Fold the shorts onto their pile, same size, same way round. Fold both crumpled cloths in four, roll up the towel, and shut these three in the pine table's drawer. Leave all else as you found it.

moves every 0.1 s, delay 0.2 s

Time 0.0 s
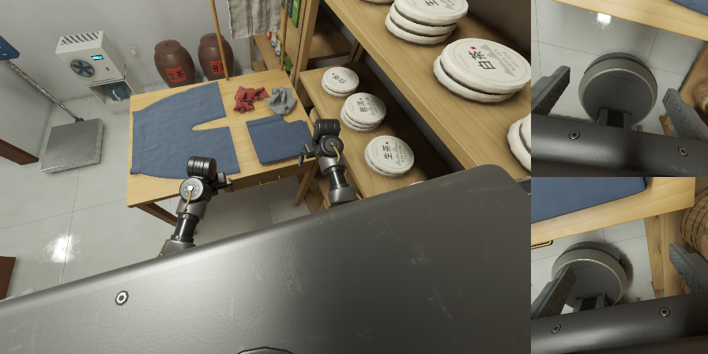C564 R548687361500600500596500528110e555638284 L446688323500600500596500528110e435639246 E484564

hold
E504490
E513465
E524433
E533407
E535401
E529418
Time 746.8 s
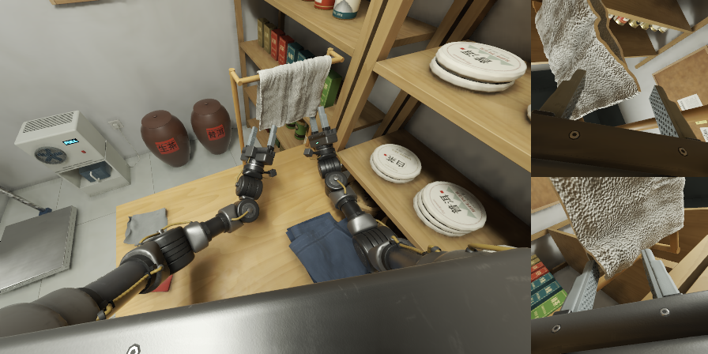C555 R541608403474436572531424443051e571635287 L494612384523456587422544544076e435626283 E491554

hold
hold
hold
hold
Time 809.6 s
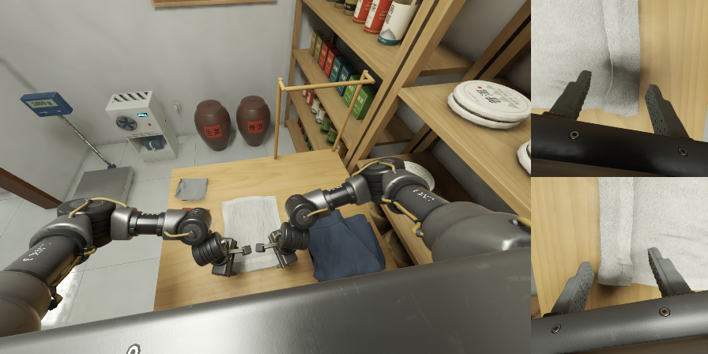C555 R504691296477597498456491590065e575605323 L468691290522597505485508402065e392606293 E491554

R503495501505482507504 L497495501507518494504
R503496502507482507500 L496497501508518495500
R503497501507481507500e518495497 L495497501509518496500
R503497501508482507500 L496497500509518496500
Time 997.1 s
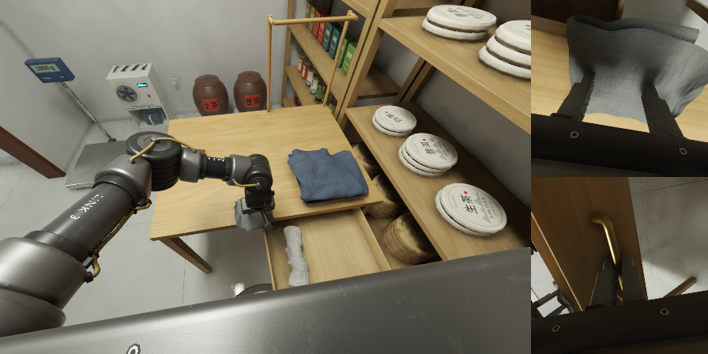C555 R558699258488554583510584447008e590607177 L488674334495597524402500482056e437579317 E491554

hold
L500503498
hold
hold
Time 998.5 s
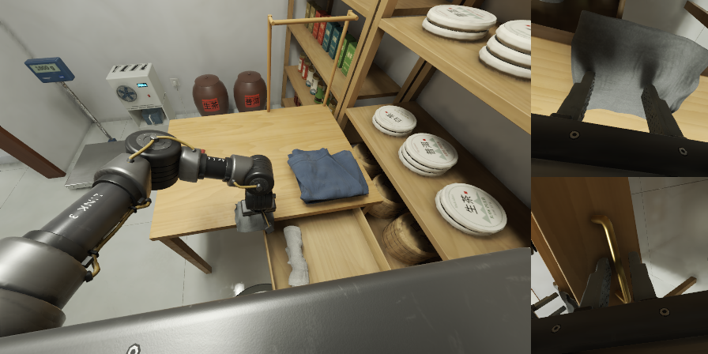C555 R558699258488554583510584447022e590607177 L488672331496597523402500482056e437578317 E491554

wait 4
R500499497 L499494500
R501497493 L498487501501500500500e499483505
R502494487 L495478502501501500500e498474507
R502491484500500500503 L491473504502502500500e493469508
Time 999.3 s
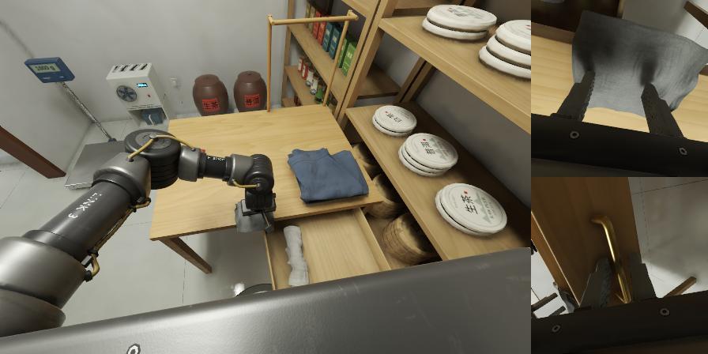C555 R558698258488554583510584447022e590607177 L488670331496597523402500482056e437578317 E491554

R501486487499500500500 L485474507502503500500e487469507
R500480493497500500503 L479478511502503500500e482470506
R498472500495501500500 L472485516502504500500e474475504
R497466503494501500500 L465489521502504500500
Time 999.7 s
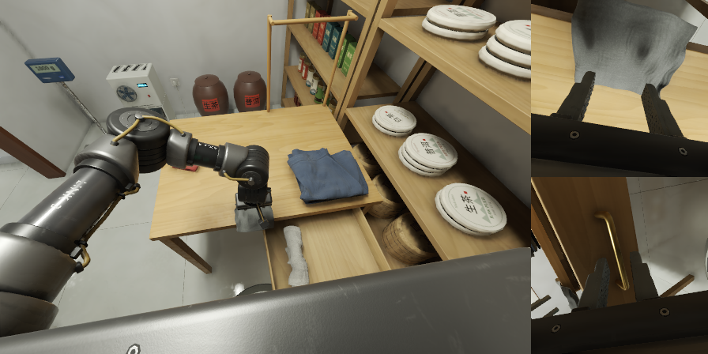C554 R559693253488555583510584446026e592601173 L483660334496596526401500486056e432565321 E491554

R495463506494500500500e516479495 L459491525502504500500
R493464508495500500505e523486503 L456493526502504500500
R492471509496500500500e519494506 L458495527503504500500
R490479511497500500505e509500505 L460497528503504501500
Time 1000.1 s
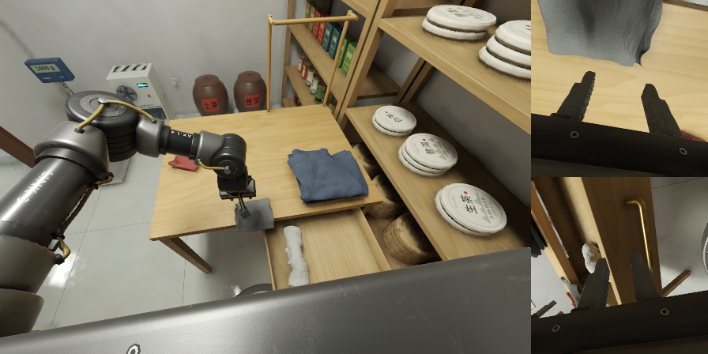C555 R557682254488561578510579440031e596594171 L471657341498596529401501490056e422560321 E491554

R485486515500499500500e503510508 L461497529503504501500
R478489519503499501504e501520513 L461497529503504500500
R471492524505498501500e492527513 L461498529504504500500
R465492528505498501504e479529509 L462499530504504500500
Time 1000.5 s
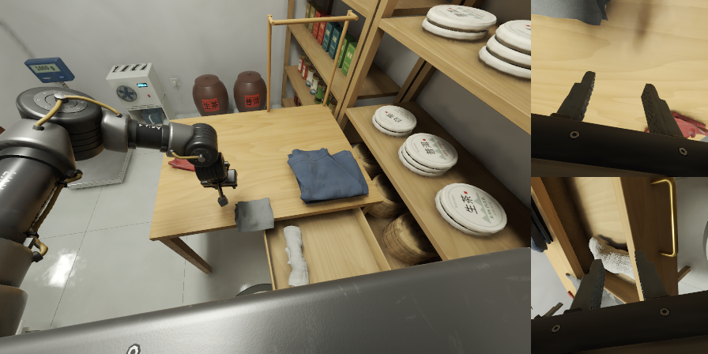C555 R553674259488563577510578438040e601593173 L456655351498595532400500495056e407557319 E491554

R461493531505498501500 L464499531504504500500
R458494532504499501504 L464499531503504500500
R457495533504498501500 L465499529503504500500
R457496532504498501503 L466499527504504500500
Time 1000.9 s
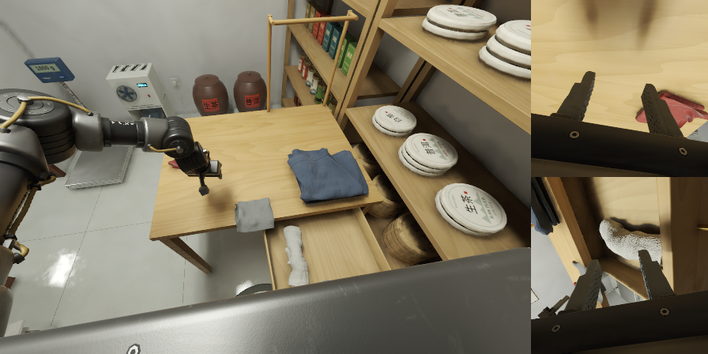C555 R538671271485557581510582444048e591607177 L440655364501593537400500501056e394555314 E491554

R460498531505498501500 L468499525504503499500
R462499529504499501503 L471500523503503499500
R464500528504500501500 L472500522503503500500
R464501528504500501503 L473501521503504500500
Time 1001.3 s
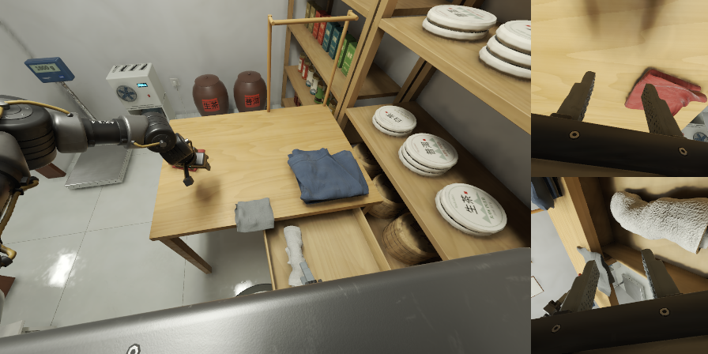C555 R522670283483552583510585449054e577618182 L427654374503591541400501506056e387556311 E491554

R465503528504500501500 L474501520503504500500
R464504528504500501500 L475501519502504500500e495501497
R464505528504500501500 L476501518502503500500e496501497
R465506527504500501504 L477501516502503500500
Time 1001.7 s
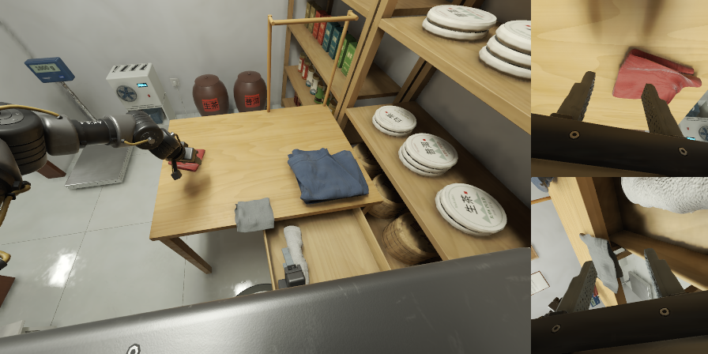C555 R510671292483548586509588453057e566624187 L419655381505590543401500511056e385557309 E491554

R469506524503499500500e475515524 L481502513502503500500
R474506520502499500500e483515525 L485501511502503500500e494510495
R481505514502500500500e491513522 L489501508
R487504510e495509518 L492501505501501500500
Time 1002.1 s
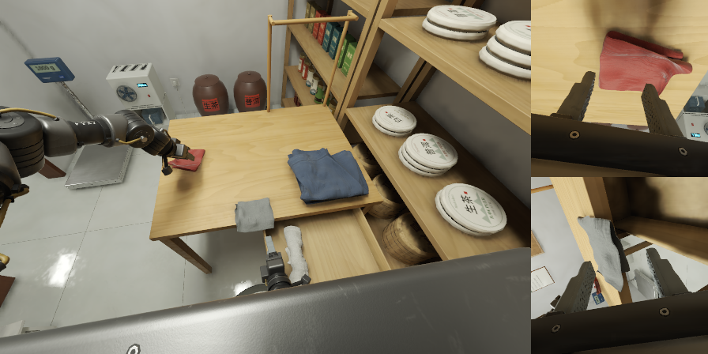C555 R497673302482544588509590457061e554630196 L411656386507589545401500515056e384558309 E491554

R493502505
L499500501501500500500
hold
hold
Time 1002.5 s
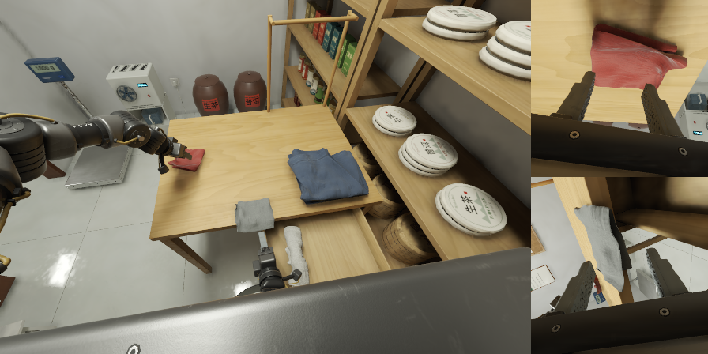C555 R493675305482542589509591458061e551634203 L408656388508588546401500516056e382561308 E491554

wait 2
R499500501501500501503
R498500502
R497501503501500500505
R496501504501501500500
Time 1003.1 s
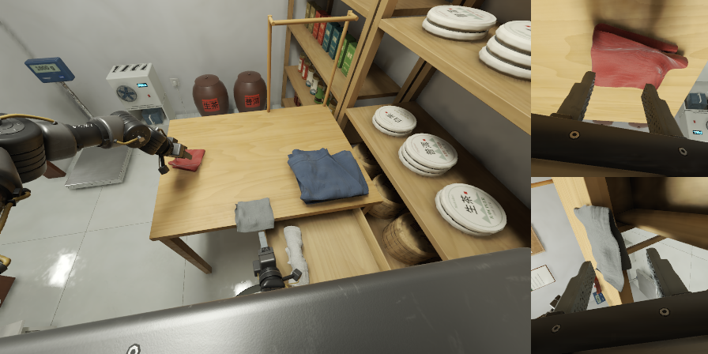C555 R493675305482542589508591459061e551634203 L408656388508588547401500516056e382561308 E491554

R496502505e497504507
R496501505502501501500e499505509
R496501505502500500505e500505510
R496501505502501500500e499504509
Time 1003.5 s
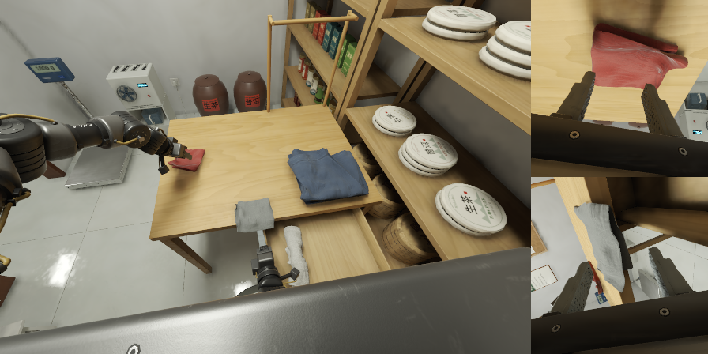C555 R491675307483541590508591460066e549635205 L408656388507588547401500516056e382561308 E491554

R497501505e499504509
R497501505501501501500e499504509
R497501506e499504509
R497502506502501500505e498504510
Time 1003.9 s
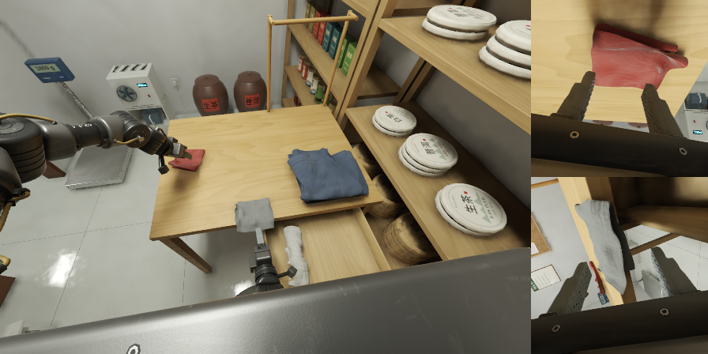C555 R490675309483539591507592462071e549636208 L408656388507588547401500516056e382561308 E491554

R497501506502501500500
R497501506
R498500506501501501500
R498501506501501501500
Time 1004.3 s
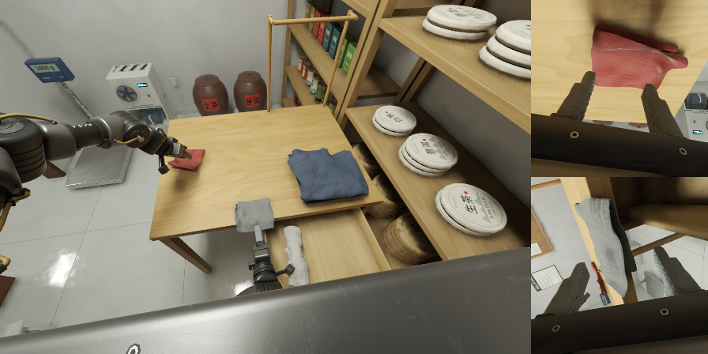C555 R489676311484537592506593464076e548638212 L408656388507588547401500516056e382560308 E491554

R498500506502501500500e499503509
R498500506e500504510
R499500506
R499501506
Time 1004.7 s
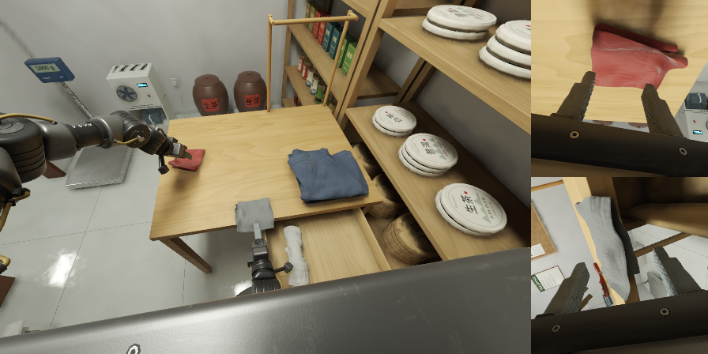C555 R488676313485535592505594465076e547638214 L408656388507588547401500516056e382561308 E491554

R499500507
R499500507
R499500507501500501500
R499500506
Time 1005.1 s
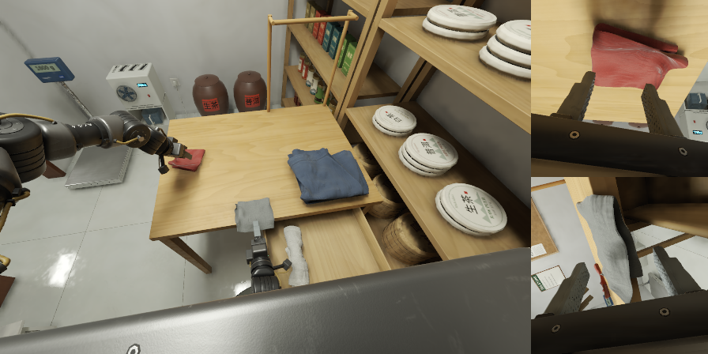C555 R487676316485535593505594466076e547639217 L408656388507588547401500516056e382560308 E491554

R499500506
R499500506
R499500506e500502508
R499500506e501503510
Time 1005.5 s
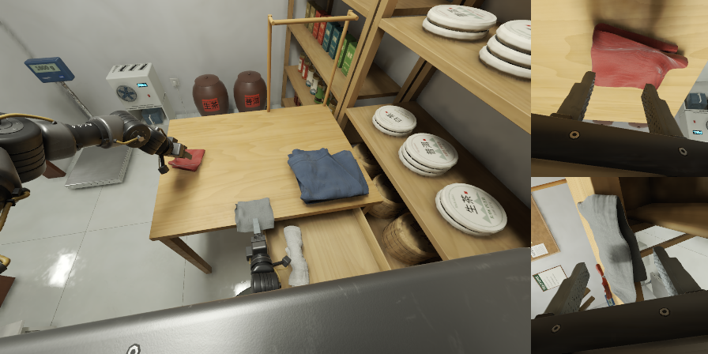C555 R487676318485534593505594467076e546640218 L408656388507588547401500516056e382560308 E491554

R499500507e501503511
R499500507e501503510
R499500507e501502509
R499500506e501502509
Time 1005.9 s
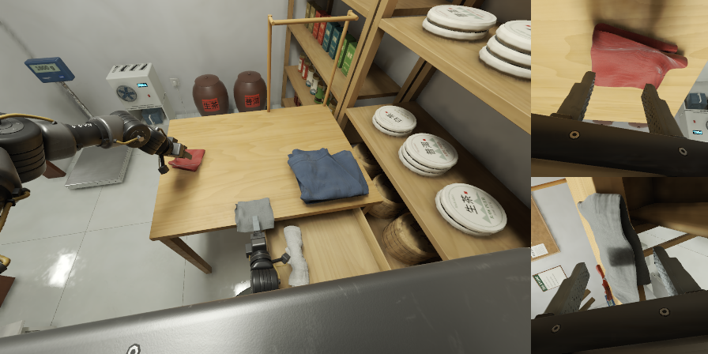C555 R486676321485534593505594467076e546641222 L408656388507588547401500516056e382560308 E491554

R500500506e500502507
R500500505e499501505
R500500504e499501503
Re499500502 L500499500
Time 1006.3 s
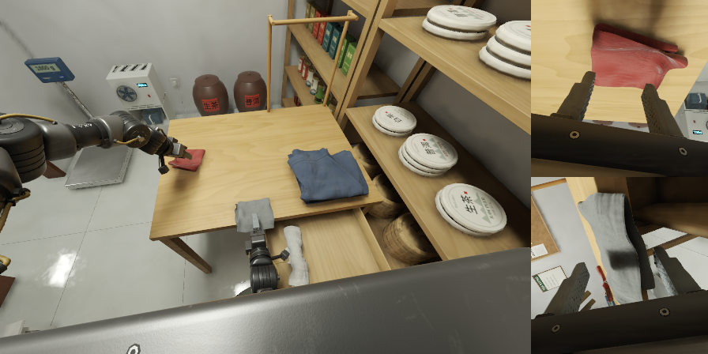C555 R486676323485534593505594467076e547642225 L408656388507588547401500516056e382561308 E491554

hold
hold
hold
R500500499500500500497
R500500499500500500497
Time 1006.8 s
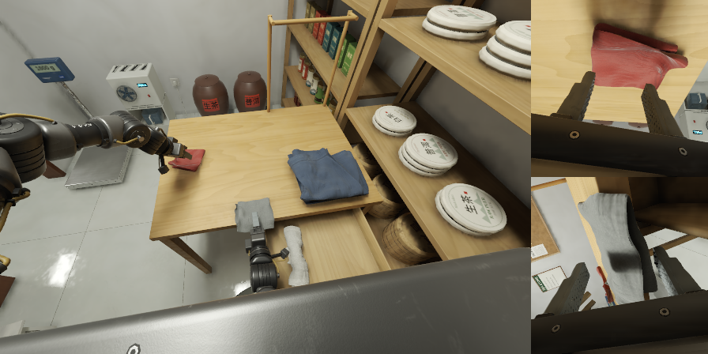C555 R486676324485534593505594467076e546642226 L408656388507588547401500516056e382561308 E491554

R501500498
R501499498500500499495
R501499497499501499486
R501499496
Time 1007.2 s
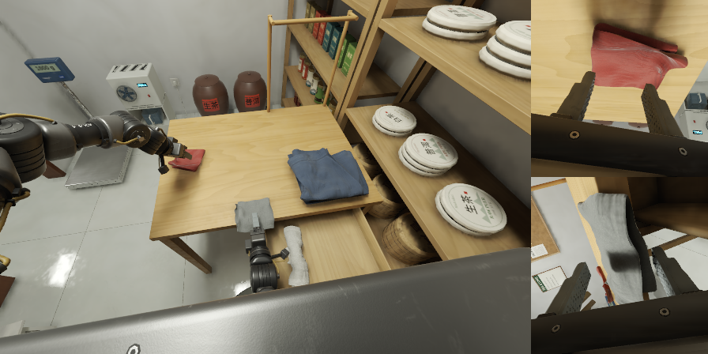C555 R486676324485534593505594467068e547642225 L408656388507588547401500516056e382561308 E491554

R501499496500501500490
R501499496500500500500
R501499496500500500491
R501498497
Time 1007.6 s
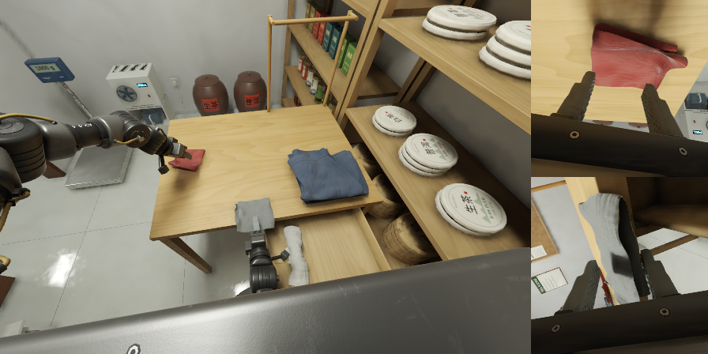C555 R486676322486534593505594466049e546641224 L408656388508588547401500516056e382561308 E491554

R501498498500500500491
R500498499
R500499500500500500493
hold
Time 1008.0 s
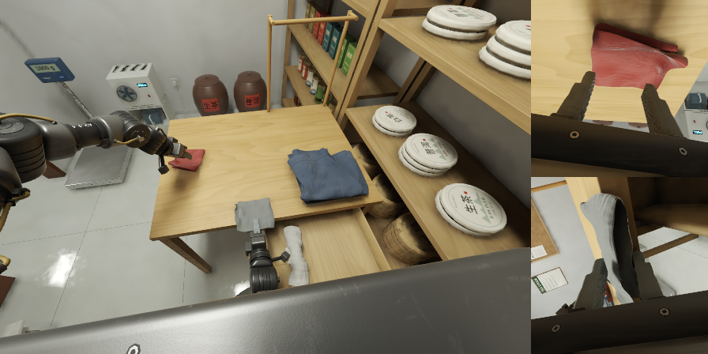C555 R487675321486535593505594466031e547641223 L408656388507588547401500516056e382561308 E491554

R500499501500500500497
hold
R500499500
R500499500
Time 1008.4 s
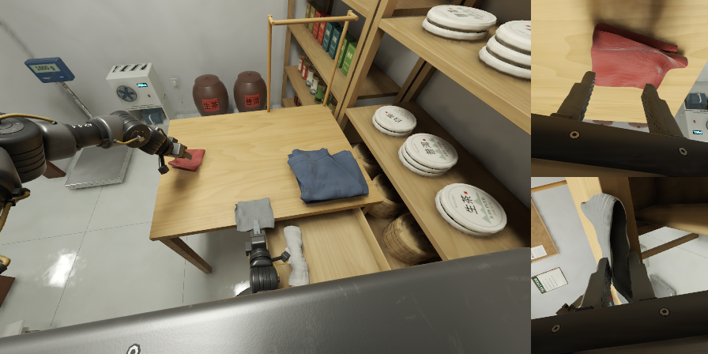C555 R487675322486535593505594466021e546641223 L408656388507588547401500516056e382561308 E491554

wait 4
R500499499500500500503
R500498497
R501497496500500500505
R501495496
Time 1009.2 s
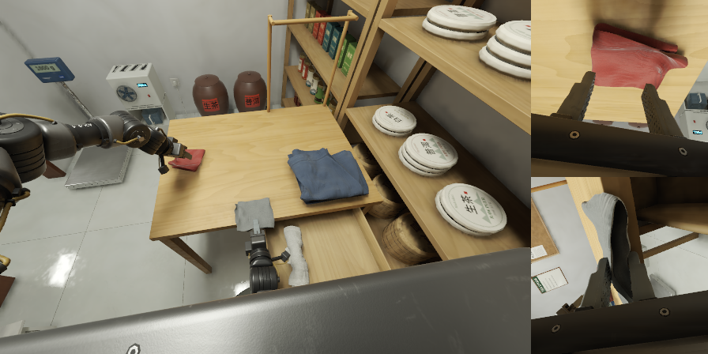C555 R486675321486535593505594466024e546641223 L408656388507588547401500516056e382561308 E491554

R501494496
R500494497
R500494497
R500494498501500500503
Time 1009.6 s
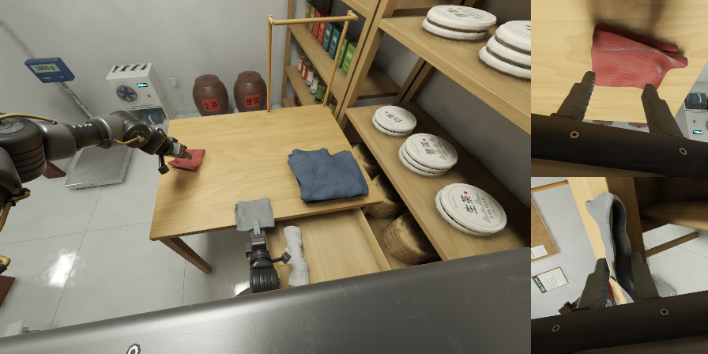C555 R487673320486535593505594466026e547641222 L408656388507588547401500516056e382561308 E491554

R500494499
R500494500
R500494501
R500495502
